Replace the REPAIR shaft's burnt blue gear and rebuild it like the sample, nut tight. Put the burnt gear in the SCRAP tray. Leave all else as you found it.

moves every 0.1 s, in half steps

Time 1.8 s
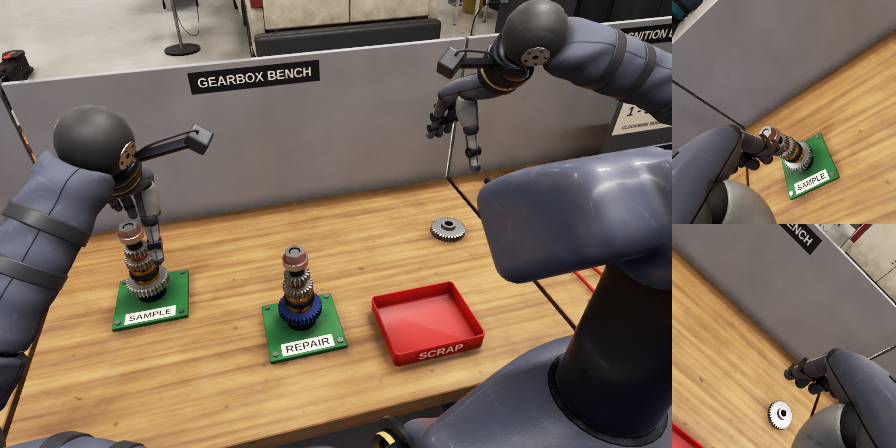C537 R545588415500600500463500593096t515488623i521606624m504606625r487607622l472604602e629569395 L432601381500600500537500407096t515512623i521394624m504394625r487393622l472396602e414598297

hold
Lm500502500
Li498500500m500519499r500511501l500502501
Li496500500m500544485r500542494l502524507
Li495500500m501554462r502563467l506554496
Lm502539457r503549448l507560468
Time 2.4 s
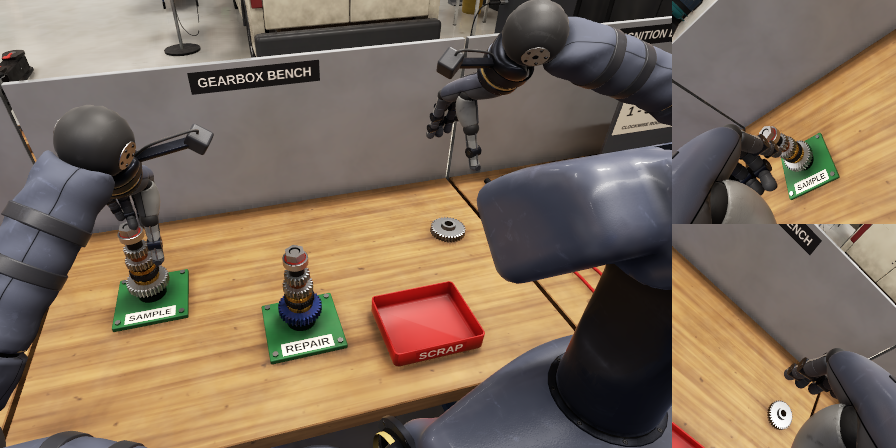C537 R545588415500600500463500593096t515488623i521606624m504606625r487607622l472604602e629569395 L432601381500600500537500407080t515512623i517394624m505441608r488440612l475426609e414598297

Li498500500m502516471r502521458l504536455
Ll501510466
Lm500501494l500499487
Lm500500495r500500498l501500497
Lr500500498l501500498
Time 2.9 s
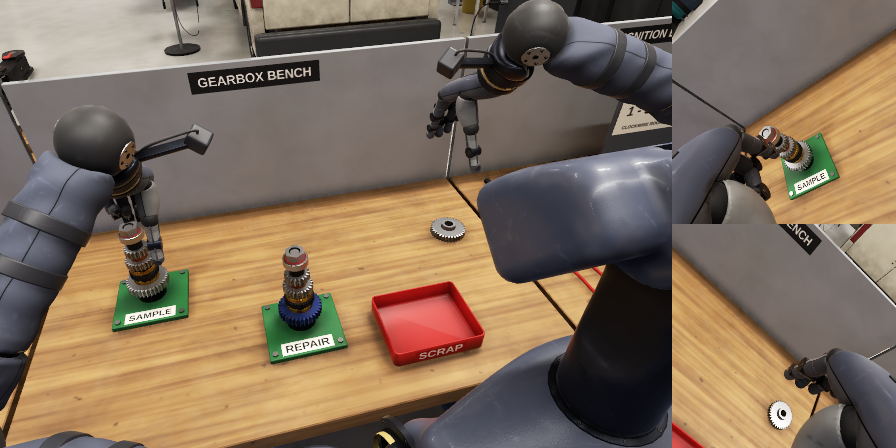C537 R545588415500600500463500593096t515488623i521606624m504606625r487607622l472604602e629569395 L432601381500600500537500407072t515512623i515394624m506457576r490461570l479462563e414598297

Ri501500500r500489501l500498501 Lr500500498
Ri502500500m501500500r500458494l502476507 Lr500500498
Rm502500500r502437467l506446496 Ll500500499
Rm502500500r503451448l507440468 Lr500499499
Ri501500500l505464455 Lr500499499l500499499
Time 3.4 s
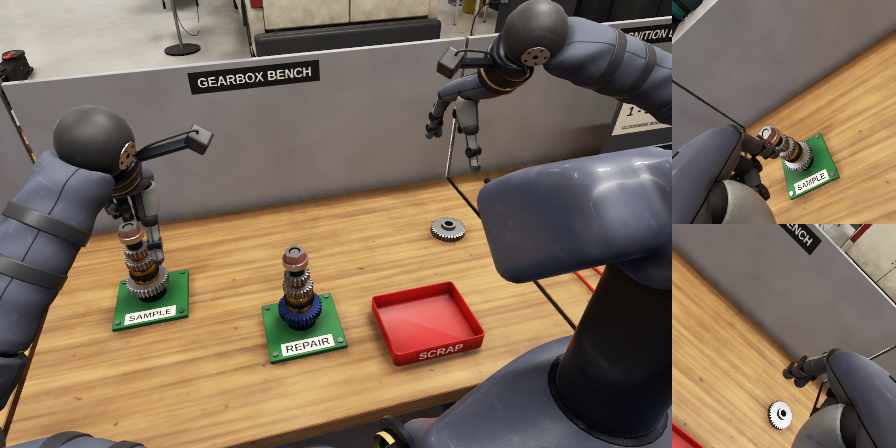C537 R545588415500600500463500593096t515488623i523605624m505606625r489548601l476560605e629569395 L432601381500600500537500407072t515512623i515394624m506456574r490461567l479462561e414598297

Rl501490466
Rl500501485
Rr500500498l500501496
Rr500501496l500501497
R496502498498500504500r500501496
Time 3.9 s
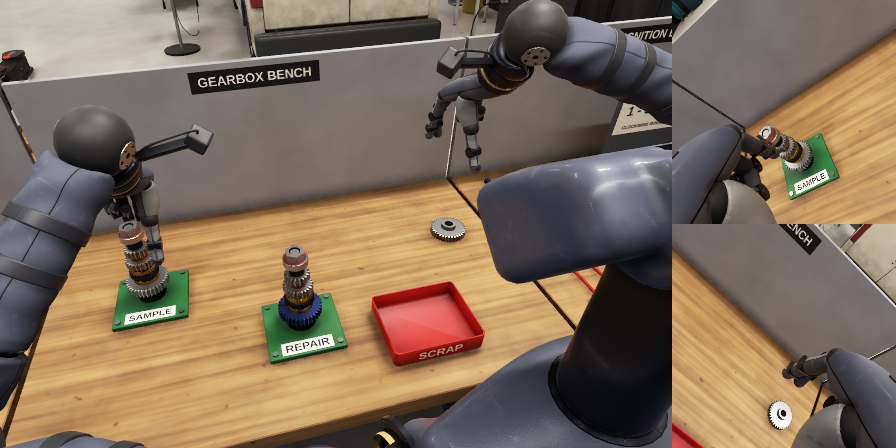C537 R545588415500600500463500593096t515488623i524605624m506606625r490539569l479539561e629569395 L432601381500600500537500407072t515512623i515394624m506456574r490460566l479461560e414598297

R492504494494502506500
R486508488490502510500
R479512484485502515500e504504500
R475514480481504519500e504506500
R470514475479508523500e505510503
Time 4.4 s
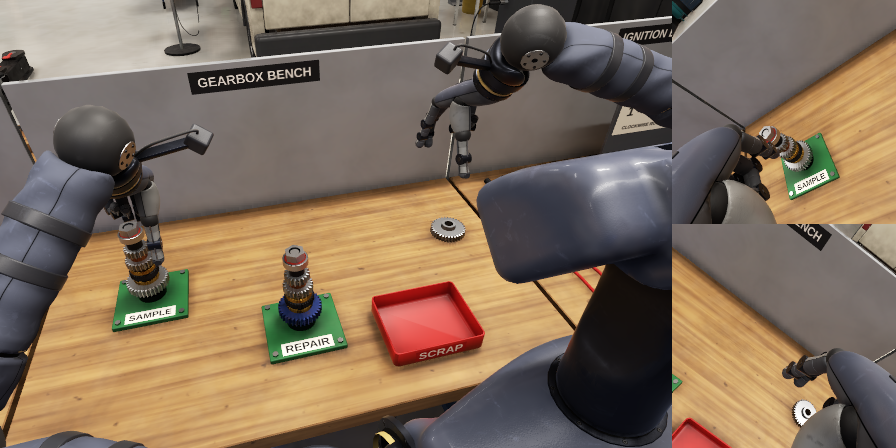C537 R540590412489599489465506593096t515488623i524605624m506606625r490540566l478539559e630570396 L432601381500600500537500407072t515512623i515394624m506456574r490460566l479461560e414598297

R466514470472508526500e504514505
R463512464466510529500e507514504
R460510460460514533500e507516504
R458506455454516535500e507518504
R457500452447518535500e507520504
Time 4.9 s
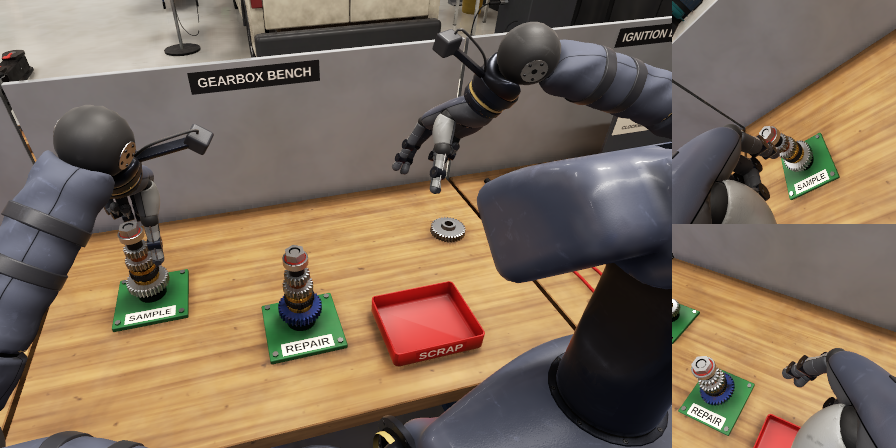C537 R529593402463586465471525592096t515488623i524605624m506606625r490540566l478539559e631574397 L432601381500600500537500407072t515512623i515394624m506456574r490460566l479461560e414598297

R457494450440522536500e507520504
R458488451432524534500e510520503
R461480454424526532500e510522503
R464470458418530531500e510524503
R466464466410532529500e510526503
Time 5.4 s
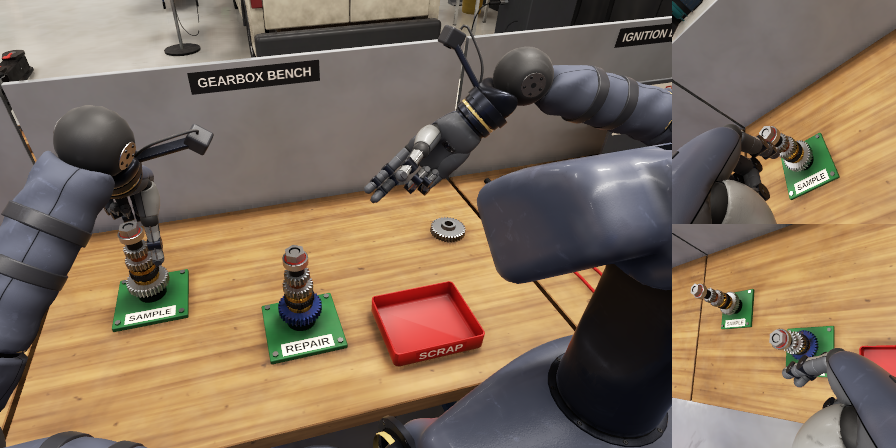C537 R516587388430537438475568569096t515488623i524605624m506606625r490540566l478539559e633580398 L432601381500600500537500407072t515512623i515394624m506456574r490460566l479461560e414598297

R472460476402534527500e512530502
R476456490393534522500e513526500
R482456504388534519500
R487458520382534516500
R492466532377532514500
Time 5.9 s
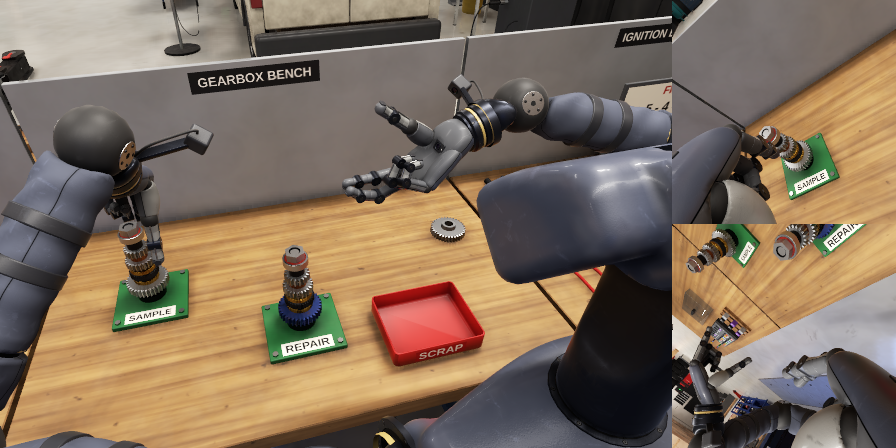C537 R509573386412467466467594494096t515488623i524605624m506606625r490540566l478539559e636587398 L432601381500600500537500407072t515512623i515394624m506456574r490460566l479461560e414598297

R496476546372530511500
R502488560367528511500
R507502567366526510500
R511518572363526511500
R516536576362526512500
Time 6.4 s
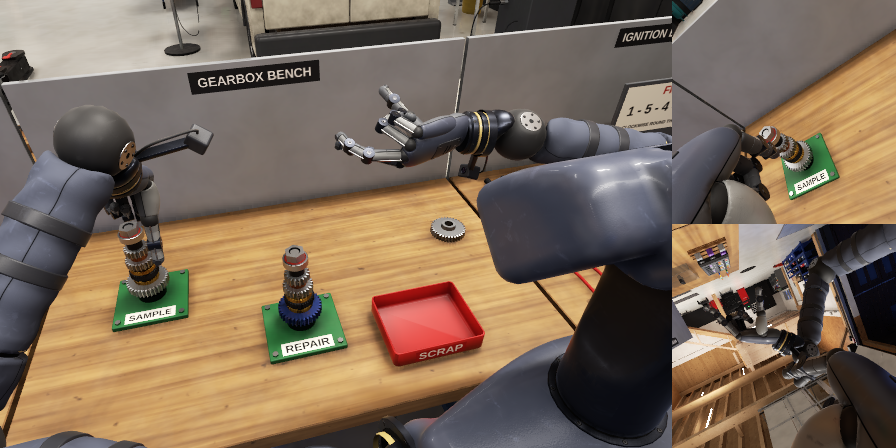C537 R510570406419468549444517419096t515488623i524605624m506606625r490540566l478539559e640594397 L432601381500600500537500407072t515512623i515394624m506456574r490460566l479461560e414598297

R521552575363526515500e514532494
R526566575362530517500
R530578575360534520500
R533586574367540520500
R532580572386542514500
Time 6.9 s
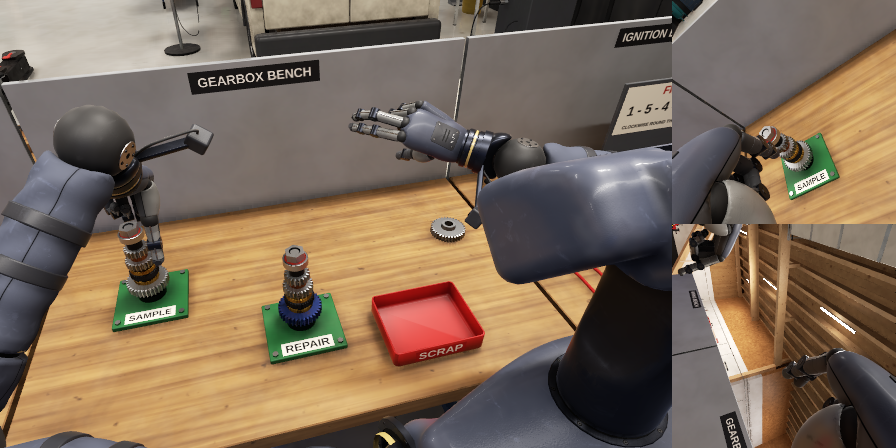C537 R518592427438541567433428482096t515488623i524605624m506606625r490540566l478539559e643602396 L432601381500600500537500407072t515512623i515394624m506456574r490460566l479461560e414598297

R524566561411540505500
R517552550432534495500e479494514
R510540537447528490500e474498515
R507536522454520484500e473498517
R506534510455512483500e474494515
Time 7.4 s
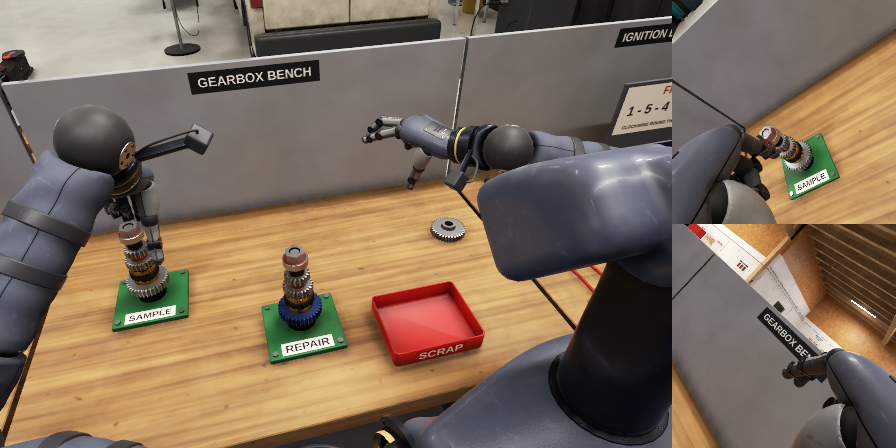C537 R523608438457579543435440547096t515488623i524605624m506606625r490540566l478539559e638602399 L432601381500600500537500407072t515512623i515394624m506456574r490460566l479461560e414597297

R504530500457508484500e476494512 Le500502500
R501526489457504486500e476496510 Le500500500
R498524483459498487500e479498509 Le500502500
R497520480462496491500e482502508
R496516478463494494500
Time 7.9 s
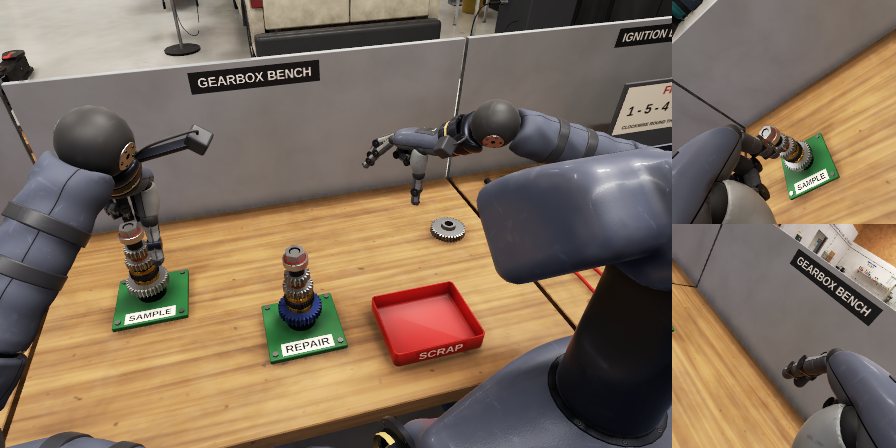C537 R524615435468594513431468565096t515488623i524605624m506606625r490540566l478539559e632601401 L432602381500600500537500407072t515512623i515394624m506456574r490460566l479461560e414597297

R495510475465492497500
R495508475467492498500
R495502475470492500500
R496500478475492500500
R497498480477492501500
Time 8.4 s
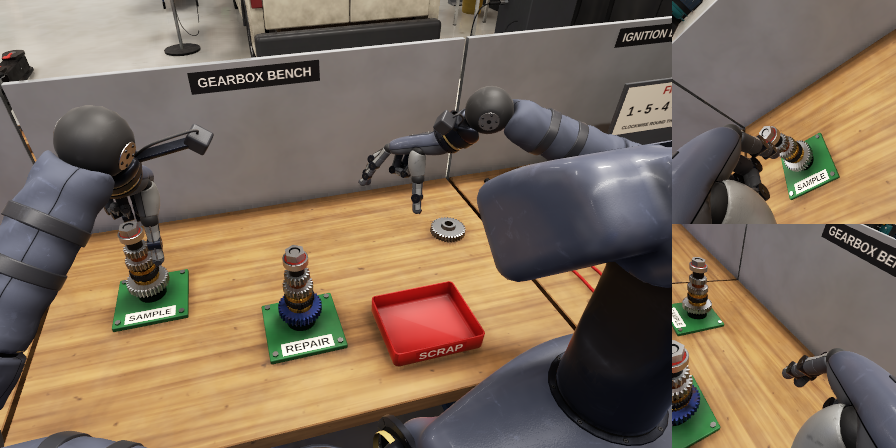C537 R522617427470593479426491566096t515488623i524605624m506606625r490540566l478539559e629602403 L432601381500600500537500407072t515512623i515394624m506456574r490460566l479461560e413597297

R496496482481492501500
R497494485484494500500
R497496489487494502500
R498496492490496502500
R498498495
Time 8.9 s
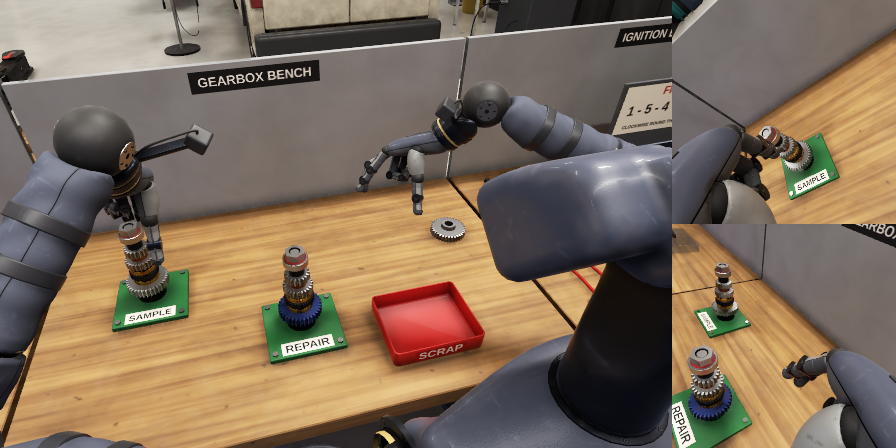C537 R521616423471589465422499563096t515488623i524605624m506606625r490540566l478539559e627603403 L432601381500600500537500407072t515512623i515394624m506456574r490460566l479461560e413597297

R499498497497500501500
hold
hold
R502504501t500504501i500493501m500496500 L504476502500510500500t500496501i500504501
R502508501t500512501i500485501m500488500 L511452506500520500500t500488502i500511502
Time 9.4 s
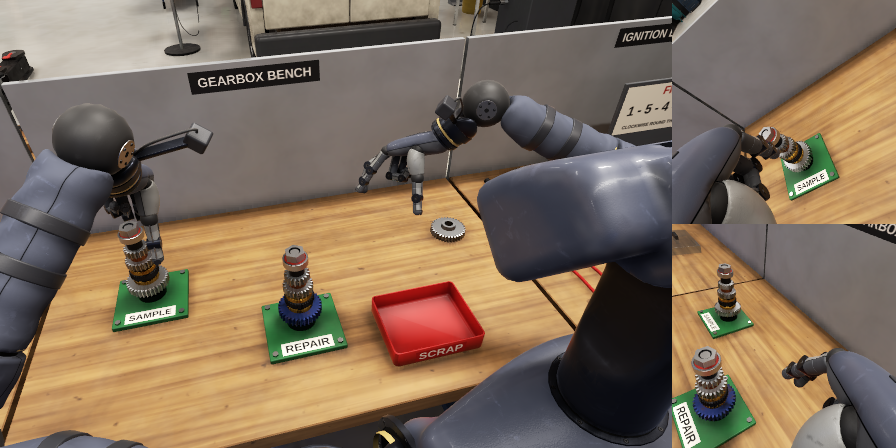C537 R521616422471588463422500562096t515489623i524603625m506605625r490540566l478539559e627603403 L432600381500600500534500406070t515511623i515396624m506456574r490460566l479461560e414597297

R500512500i500486500m500488500 L525442513500528500500t500489501i500513501
R500514500t500513500i500489500m500488500 L541448522500534500500t500488500i500513500
R502518501t500512500i500495500m500488500 L548466528500536500500t500490500i500511500
R502522501t500506500i500495500m500495500 L552486530500538500500t500490500i500505500
R501524498t500505500m500495500 L550500529500538500500t500495500i500505500
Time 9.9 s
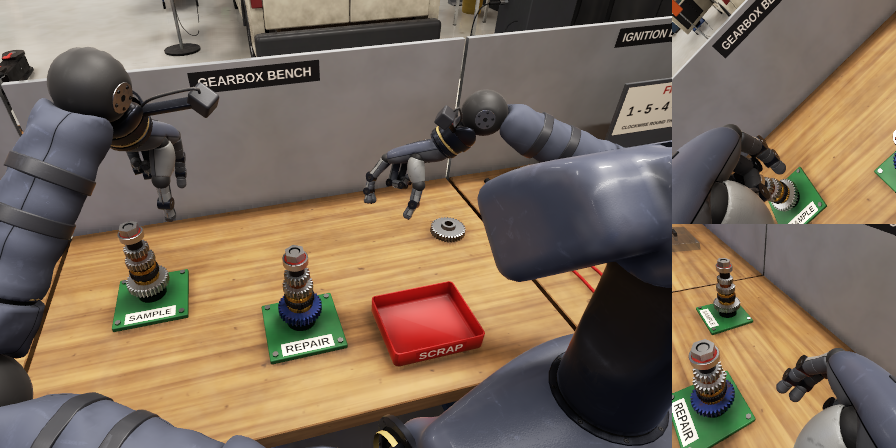C537 R521621422471588463422500562063t515508624i524586625m506586625r490540566l478539559e628605403 L443589387500600500504500400042t515493625i515415626m506456574r490460566l479461560e417593308

R499526497t500506500i500497500 L547508527500538500500t500497500
R498524499t501519499i499492500m500491499r500500498l501500498 L546516525500536500500t500496500i500506500r500500499
R500522500t500505500i500497500m500497500r500500499l501500500 L543520525501536498500t501481498i501519498m500500497r500500497l500500498
R500518500t500495500i500502500m500501500r500500501 L541522524501538498500t500497500i500504500m500500499r500500499l500500499
R500514500r500500501l500500501 L540524523500538500500t499505500i499493500m500500501r500500501l500500501
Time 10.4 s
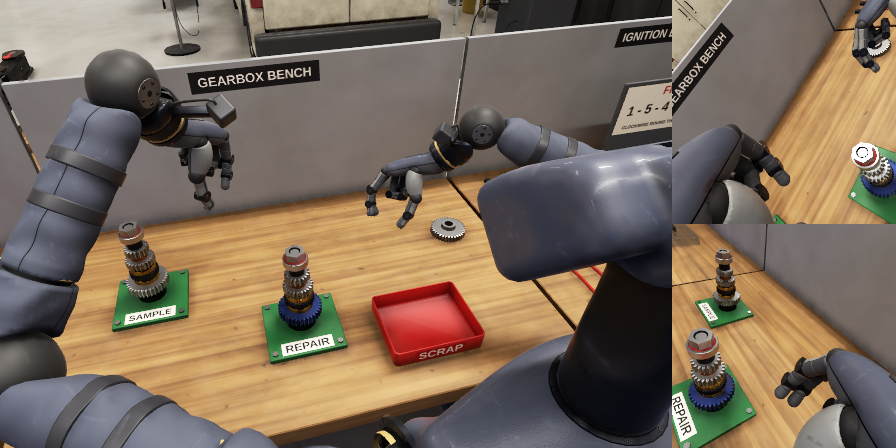C537 R521627422470588463422500562050t515516624i523581625m506581625r490540566l479539559e628608403 L455593394500600500469500405022t516479624i516429625m506456572r490460565l479461559e420596317

R500510500 L536526522500536500500l500500501
R500508500 L535528519500536500500
L535530519501538498500i500498500
L534532521501538498500
L533534520500538500500
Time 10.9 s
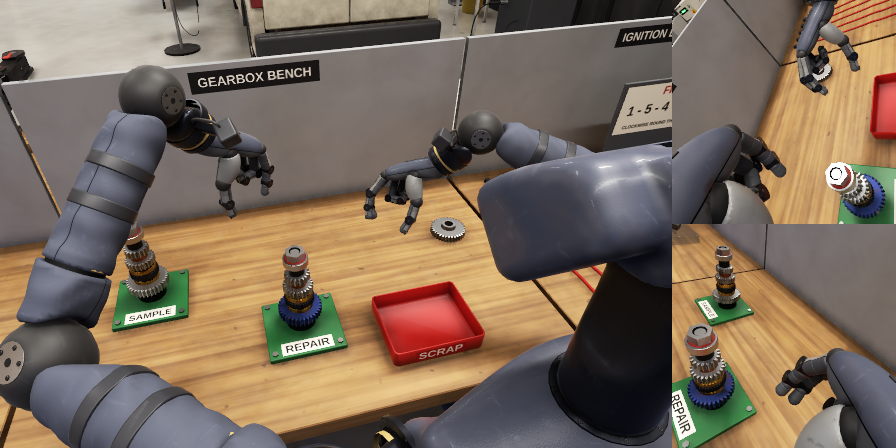C537 R521629422471588463422500562057t515511624i523583625m506583625r490540566l479539559e629609402 L465601399500600500438500422037t515489624i515418625m506456574r490460566l478461560e423601325

L532536517500536500500
L532540517500536500500
L532542517502538501500
L529548518500538500500e518518526
L528554515500536500500
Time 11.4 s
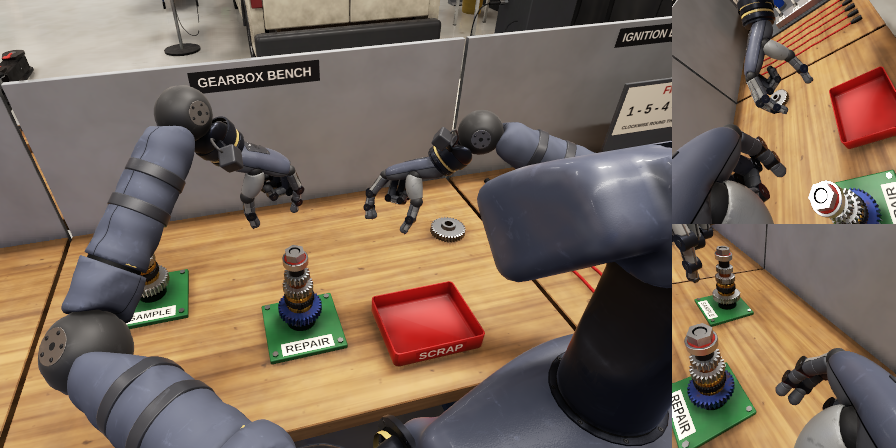C537 R521629422471588463422500562057t515511624i523583625m506583625r490540566l479539559e629609402 L473612404500600500415500448037t515489624i515418625m506456574r490460566l478461560e428606332

L525562513500536500500
L523566512500536500500
L515564510500530500500
L509554505500522500500
L502530501
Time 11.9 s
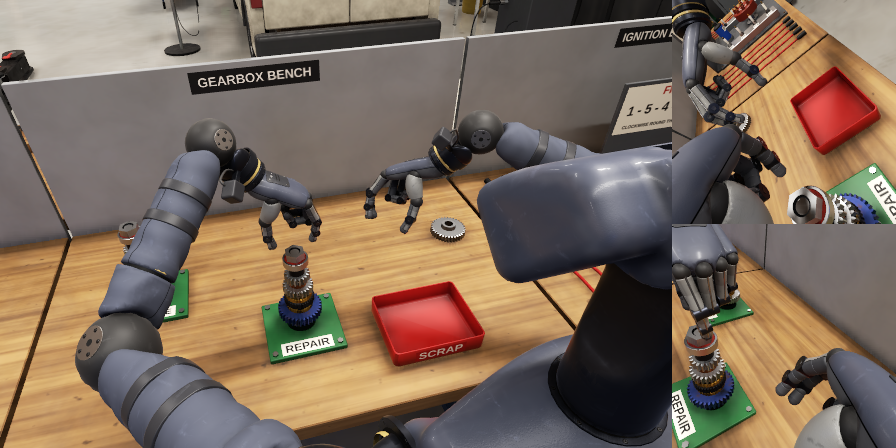C537 R521629422470588463422500562057t515511624i523583625m506583625r490540566l479539559e629609402 L478629407500600500403500475037t515489624i515418625m506456574r490460566l478461560e433614337

L500508500501504498500
hold
L501498498500500500500
L500502500t500495500i500504500
L500516500500502500500t500488500i500512500
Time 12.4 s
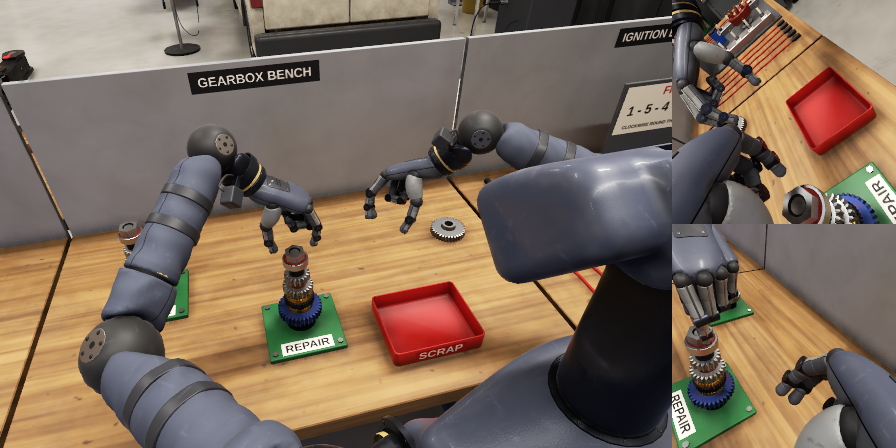C537 R521629422471588463422500562057t515511624i523583625m506583625r490540566l479539559e629609402 L478630407500600500403500477036t515488624i515419625m506456574r490460566l478461560e433615337

L502530501500504500500t500488500i500512500
L502522501t500489500i500512500
L500508500t501490500i501512500
Lt500496500i500505500
Lt501492497i502510497m500500499r500500499
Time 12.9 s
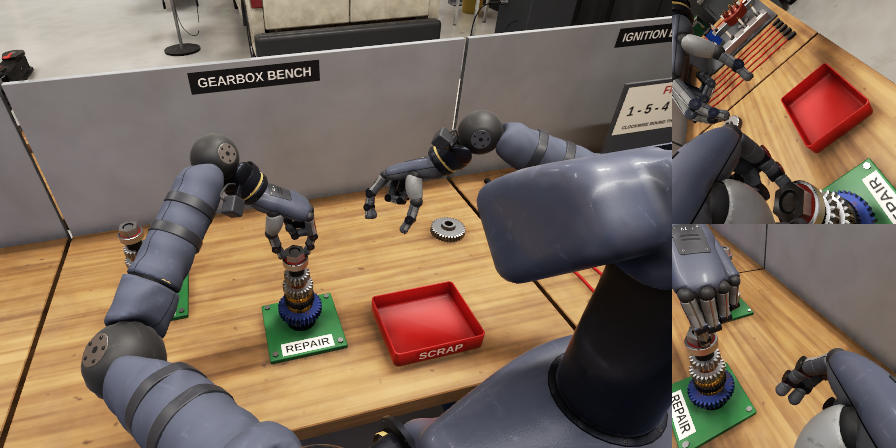C537 R521628422471588463422500562057t515511624i523583625m506583625r490540566l479539559e629609402 L479634407500600500402500478016t515476625i515432626m506456574r490460566l478461560e433617337

Lt503472489i505528488m500500497r500500497l501500498
Lt506456478i509543476
Lt506453475i508545472m500500497r500500497l501500497
Lt506452475i508546472m500500497r500500497
Lm500500497r500500497l501500498
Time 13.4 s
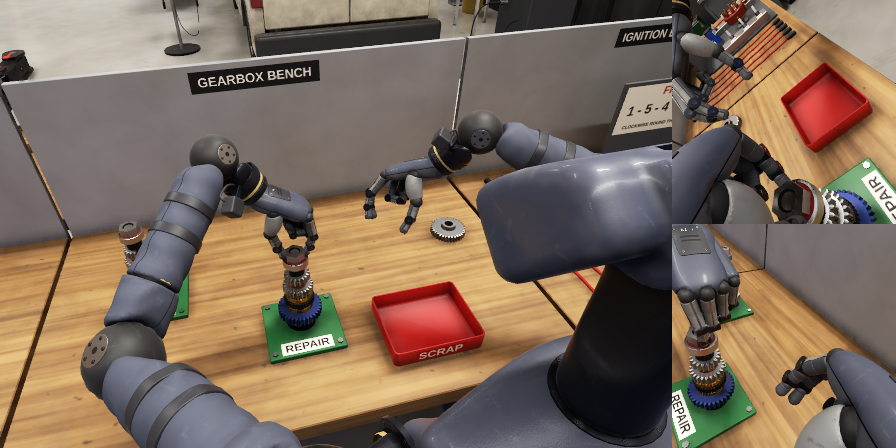C537 R521629422471588463422500562057t515511624i523583625m506583625r490540566l479539559e629609402 L478634407500600500402500478013t515473624i515433625m506456571r490460563l479461557e433617337

L503498499500492500500t507455476i510548472m500500497r500500497l500500498
L504498500500454500500i510548471m500500497r500500497l500500498
L504498502499412502500
L502498501502392501500t510455475i509548472m500500497r500499498l500499498e461496445
L500498504503390499500
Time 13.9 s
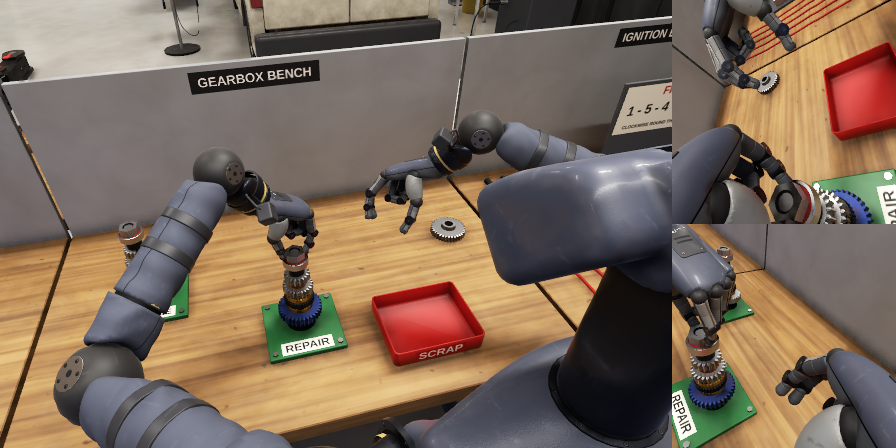C537 R521628422470588463422500562057t515511624i523583625m506583625r490540566l479539559e629609402 L479634406500600499426499432011t505471622i517433624m507456566r490460558l479460553e427618328

L497498505503390499500t519455476m500499498r500499498l500499498
L497498505502390501500
L498498504500388500500
L501498503500390500500t513455475i509547473m500499499r499498499l500499499
L501498503502424501500
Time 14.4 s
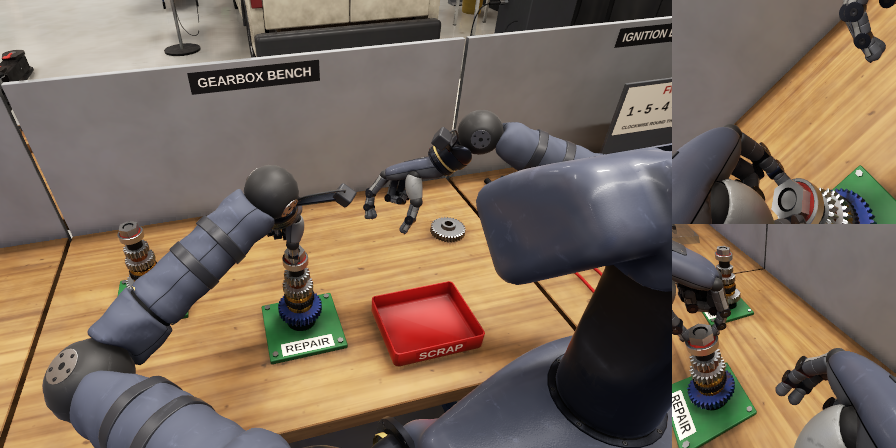C537 R521628422471588463422500562057t515511624i523583625m506583625r490540566l479539559e629609402 L478634407501600500518499402013t515472624i515432624m506455563r490459556l478459551e428615330

L501498503501468503500
hold
hold
L504500502t505460481i509542479
L504500500t501482495i503519495
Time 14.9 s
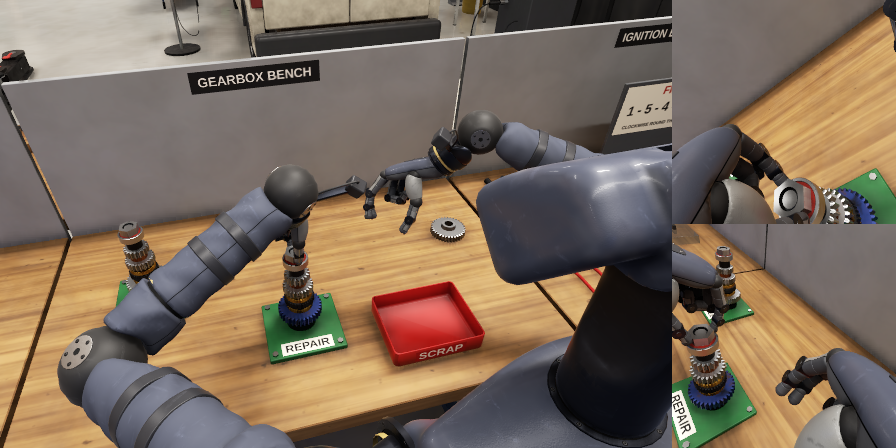C537 R521628422471588463422500562057t515511624i523583625m506583625r490540566l479539559e629609402 L478634407500600500532500405014t518472624i515432624m506454563r490458556l478458551e430614333

Lt499500500i500499500
Lt500502500i500498500
L504500497t500502500i500497500
Lt500503500i500497500
L502500496t499512500i500490500m500501504r500500503l500501503
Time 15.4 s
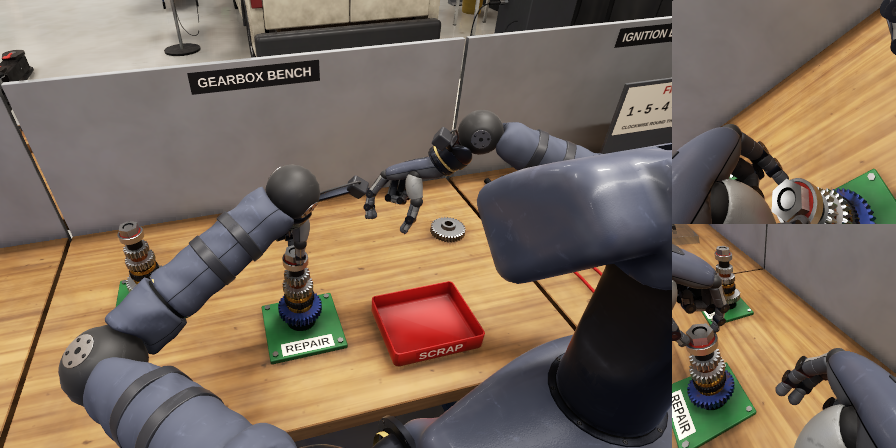C537 R521629422470588463422500562057t515511624i523583625m506583625r490540566l479539559e629609402 L479634407500600500532500405019t518475624i514428625m506454563r490458556l478458551e430614333

L503500495t498513500i500486500m500502507r500501504
L504500488i500492500m500502507r500502507l501502506
L504500484i501500500m500500506l501501503
L506500485t499501500m500500504r500500503l500500503
L501500485500498500500m500500503r500500502l500500502
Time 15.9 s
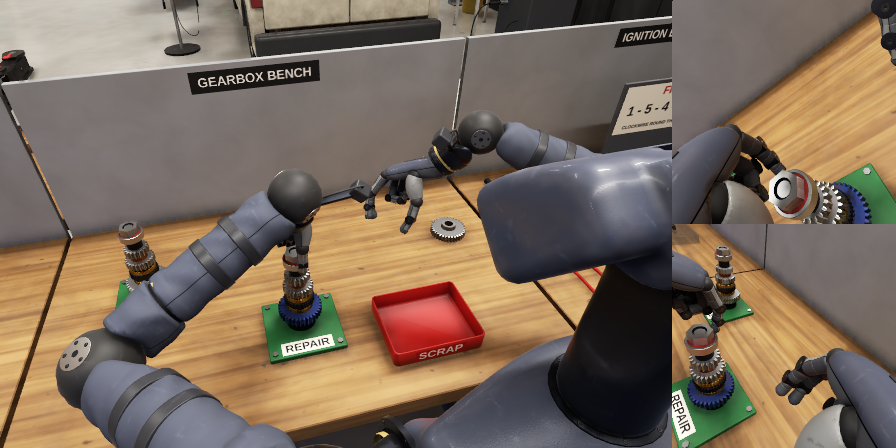C537 R521629422471588463422500562057t515511624i523583625m506583625r490540566l479539559e629609402 L480634404500600500532500405037t516488624i515417625m506456572r490460563l478460557e429615332

L488502476500496500500r500500502
L478500461r500500502l501500501
L497500451500498500500i500508500l501500501
L527498453500498500500i500510500r500500501
L552498483i502512501e515496526
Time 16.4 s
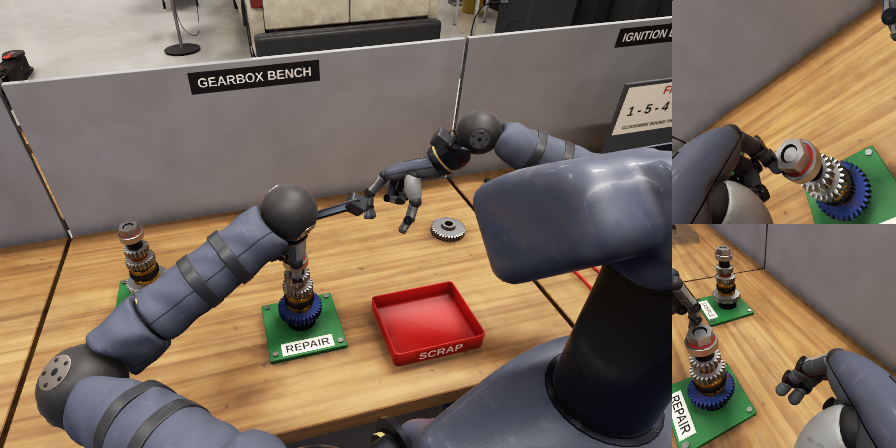C537 R520628422471588463422500562057t515511624i523583625m506583625r490540566l479539559e628609402 L478634394500600501535501406037t515488624i513416625m506457574r490459566l479460559e426615328

R506500501500498500500 L560500516498500499500i503509501e530492546
L536502547498498499500
L501502557i501497500
L467500537500498500500i500495500
L446500507i499492500
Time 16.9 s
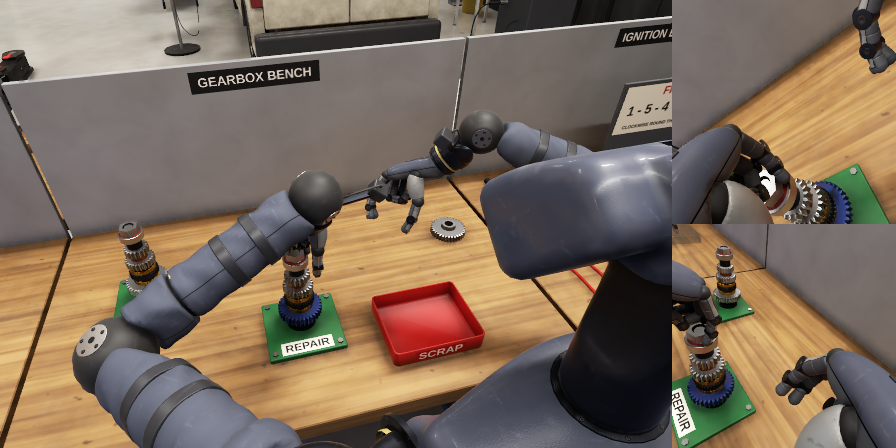C537 R522629422471588463421500562057t515511624i523583625m506583625r490540566l479539559e629609402 L485634403500600500536500407032t515488624i517425625m506457574r490459566l479460559e431614335

L448500474502496501500i498492500
L466500450500494500500
R495498497 L504500446i498505500
R501498498 L541498461500498500500i499509500e502484508
L558498497500498500500i501510500e520470535
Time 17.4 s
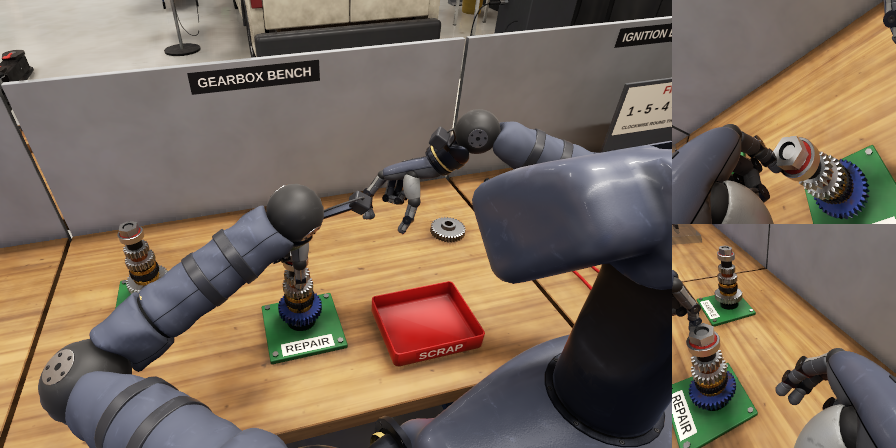C537 R520628422471588463421500562057t515511624i523583625m506583625r490540566l479539559e628609403 L479634394500600501540500408038t515488624i512414625m506457574r490459566l479460559e427613329

L558500531i503509500e531478548
R506502506 L526502553497500501500e524492536
L486504556i501495501e510496515
L454502527500498500500i500494501
L443500492i500495500
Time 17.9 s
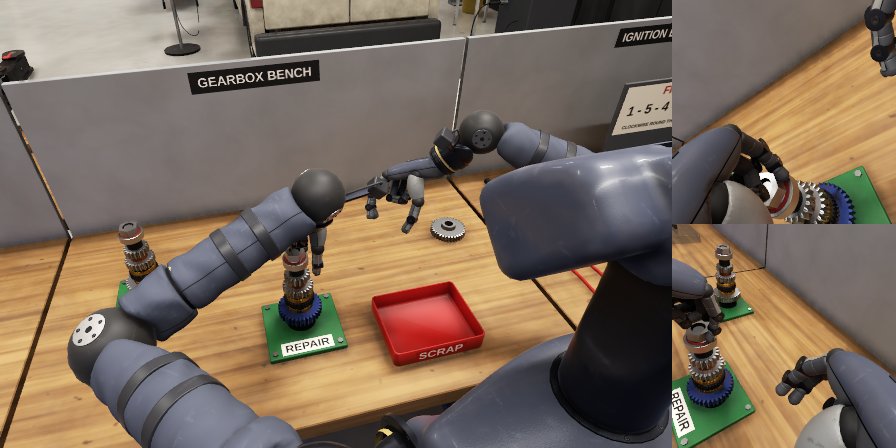C537 R522629423471588463421500562057t515511624i523583625m506583625r490540566l479539559e629610402 L485634404500600500540500408033t515488624i516424625m506457574r490459566l479460559e431610335

L457498461500496500500i498496500
R496498495 L485498442500496500500
L524498451500496500500i498507500
R503500499 L552498475i500510500e515482524
R506500501 L559498513500500500500i502510500e526470541
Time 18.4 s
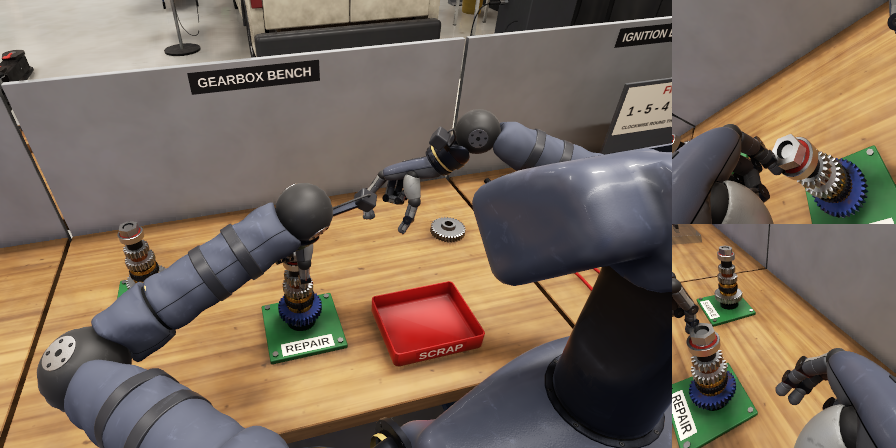C537 R520628422471588463421500562057t515511624i523583625m506583625r490540566l479539559e628609403 L481634394500600500545500411036t515488624i513418625m506457574r490459566l479460559e427610331

L550500543500502500500i503505500e529476543
R506502506 L511502556498500499500i502498501
L470502548498498499500i501494501
L446502512i500495500
L447498476502496501500i499495500
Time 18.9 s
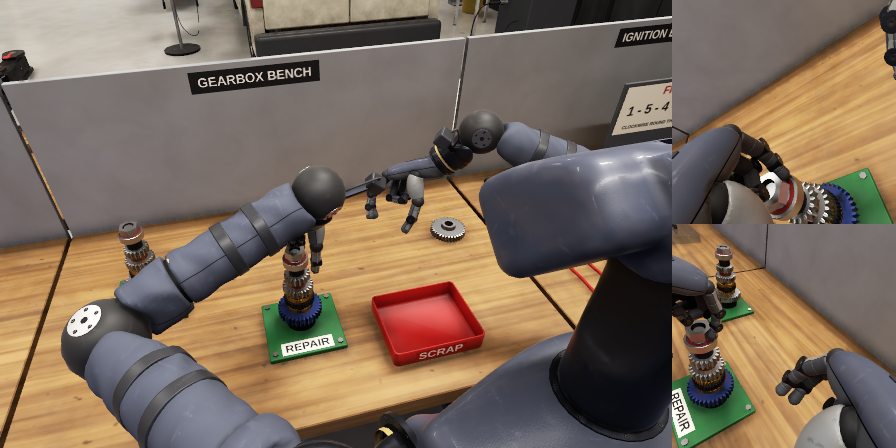C537 R522629423471588463421500562057t515511624i523583625m506583625r490540566l479539559e629609402 L482634404500600500545500410035t515488624i517419626m506457574r490459566l479460559e430607335

L472498451i498499500
R497498496 L503498443500496500500i498504500
L537498461i499508500
R504500500 L559498491i501510500e522480535
L554498527500500500500i503509500e529468543
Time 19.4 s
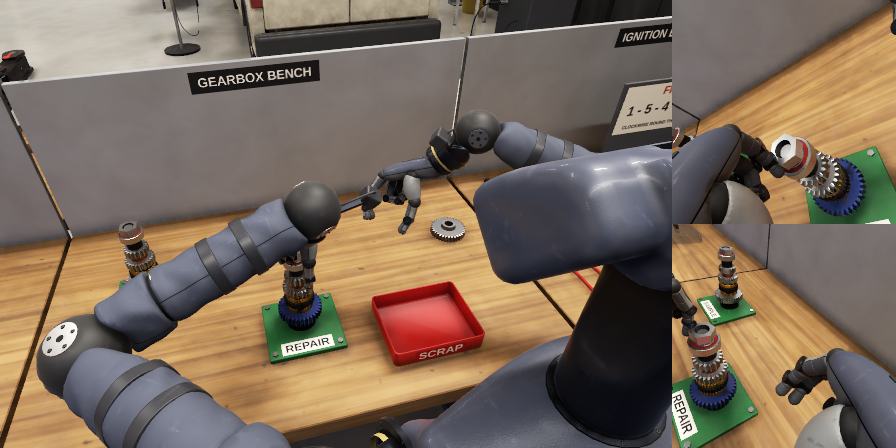C537 R520628421471588463421500562057t515511624i523583625m506583625r490540566l479539559e628609403 L483633394500600501549500413034t515488624i513422625m507457574r490459566l479460559e428606333

Re503494499 L533500554e527478539
R503502506 L494502554498500499500i501496501e510488515
L459504535498498499500i500493501e490496488
R492500498 L443500497501496498500i500493500
L447498467i499494500
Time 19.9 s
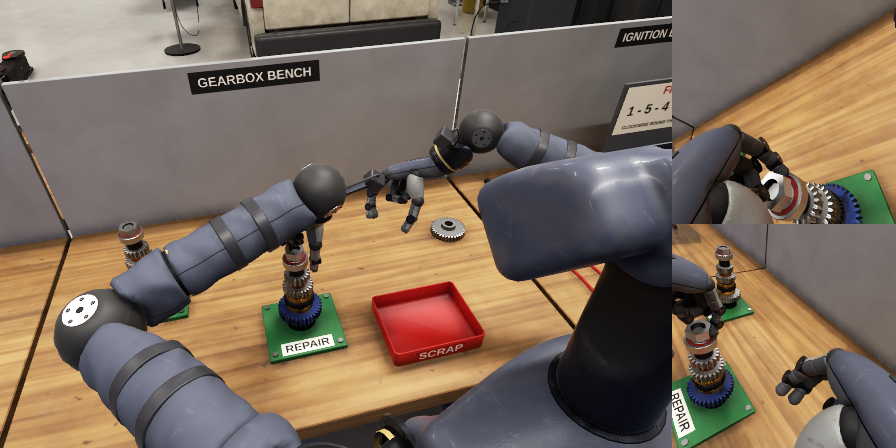C537 R522629423471588463421500562057t515511624i523583625m506583625r490540566l479539559e629609402 L482633404500600500549500413036t515488624i517417626m506457574r490459566l479460559e430603335

L459500467500496500500i498500500
R499498497 L474498489i498504500
R502500501 L501494528i499503500
L522492552i500502500
L521492541
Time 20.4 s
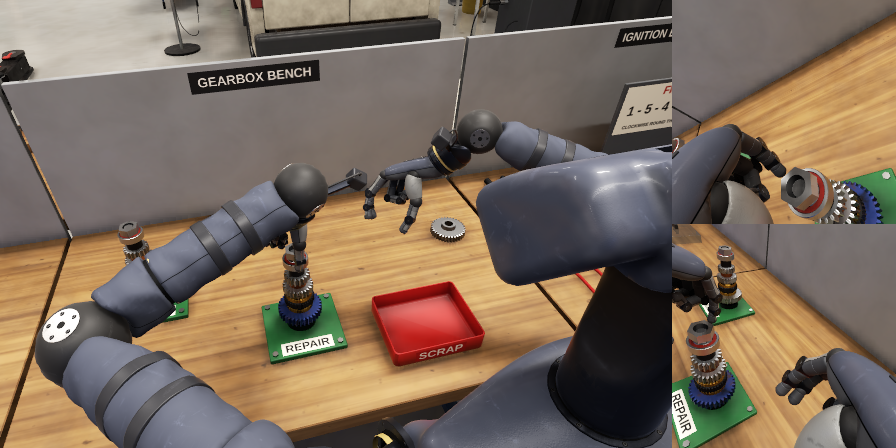C537 R521629422471588463421500562057t515511624i523583625m506583625r490540566l479539559e628609403 L477633406500600500551500414036t515488624i515418625m506457574r490459566l479460559e429603334

hold
hold
hold
hold
R502500501
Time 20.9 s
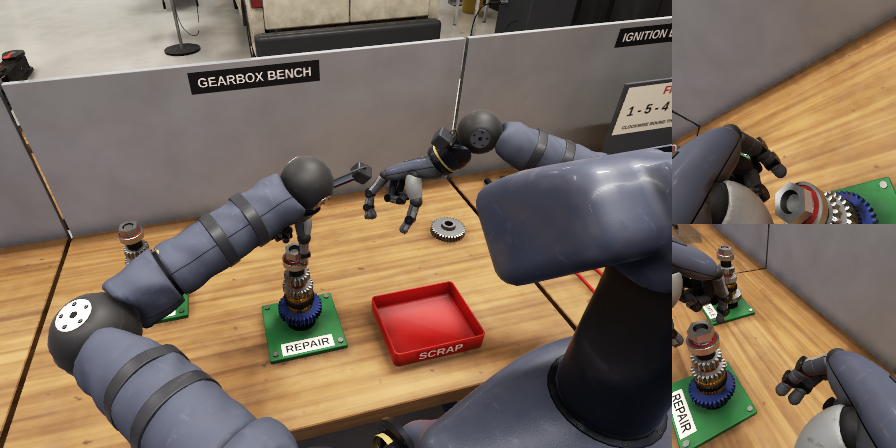C537 R521628422471588463421500562057t515511624i523583625m506583625r490540566l479539559e629609402 L478632407500600500551500414036t515488624i515419625m506457574r490459566l479460559e430602335

L502502501
hold
L500500500
hold
hold
